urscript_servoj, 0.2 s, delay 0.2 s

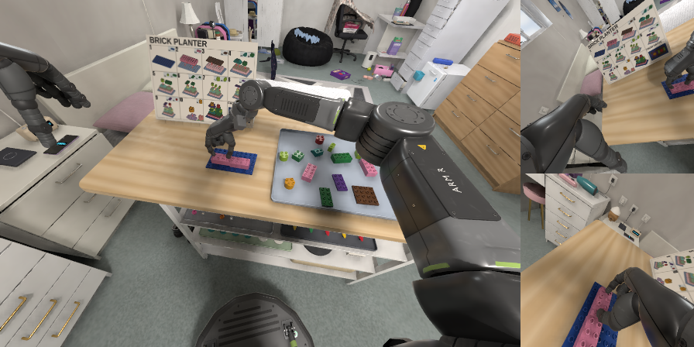R joints 102 20 -94 70 112 -55 -24, 593 12 46, -9 4 -99, 36 93 1, 19, tips 15 26 124, 15 76 126, 6 45 63, -10 43 56, -22 42 51. L joints 98 50 -43 110 71 -111 46, 497 260 262, 0 -1 -100, -100 0 0, 96, tips 15 12 123, 21 -106 124, 4 -106 125, -13 -107 122, -28 -104 102. Torso joints 173. Base. Head -11 40. Camera 165 -16 448, 62 -15 -77, -20 -98 4
servoj([1.7772, 0.3546, -1.6347, 1.2254, 1.9607, -0.9513, -0.4200]) # right
rq_move(203) # right
set_thumb([0.015, 0.026, 0.124]) # right
set_index([0.015, 0.076, 0.126]) # right
set_middle([0.006, 0.045, 0.063]) # right
set_ring([-0.010, 0.043, 0.056]) # right
set_little([-0.022, 0.042, 0.051]) # right
servoj([1.7080, 0.8746, -0.7465, 1.9130, 1.2415, -1.9362, 0.8023]) # left
rq_move(0) # left
set_thumb([0.015, 0.012, 0.123]) # left
set_index([0.021, -0.106, 0.124]) # left
set_middle([0.004, -0.106, 0.125]) # left
set_ring([-0.013, -0.107, 0.122]) # left
set_little([-0.028, -0.104, 0.102]) # left
set_torso([0.173])
set_base([0.000, 0.000, 0.0000])
set_head([-0.2005, 0.7010])

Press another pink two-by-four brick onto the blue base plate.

servoj([1.7516, 0.3254, -1.6435, 1.1803, 1.9502, -0.9680, -0.4424]) # right
rq_move(243) # right
set_thumb([0.016, 0.038, 0.121]) # right
set_index([0.016, 0.063, 0.124]) # right
set_middle([0.006, 0.045, 0.062]) # right
servoj([1.7071, 0.8725, -0.7487, 1.9067, 1.2384, -1.9335, 0.7982]) # left
set_base([0.000, 0.000, 0.0005])
set_head([-0.1981, 0.7005])
